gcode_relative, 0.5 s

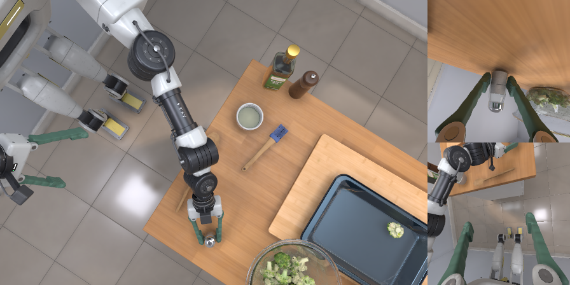R 411 -140 315, 32 27 -91, 5 -96 -27, 124. L 820 -172 32, 50 -60 -63, 77 64 0, 38. Camera 706 25 1019, -4 7 -100, 84 54 0

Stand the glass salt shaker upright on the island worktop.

T2 G91 G1 X-0.4 Y-0.5 Z-5.3 A-0.2 B0.0 C0.1 S0.0
